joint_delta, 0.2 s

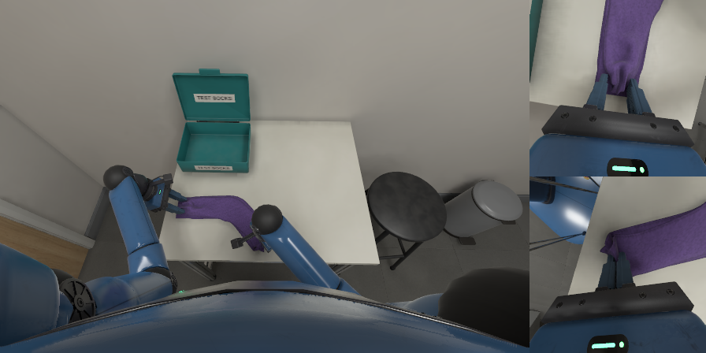R joints -44 -8 113 -1 -103 98, 307 1 816, 4 3 -100, 81 59 5, 6. L joints 29 6 94 29 -112 71, 429 293 824, 2 -50 -87, -100 -3 0, 36. Torso joints 690. Base. Head 0 60. Camera 96 0 1600, 50 0 -87, 0 -100 0

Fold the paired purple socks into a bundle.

R501501494501504499501 L500501499500500500510 B500500500
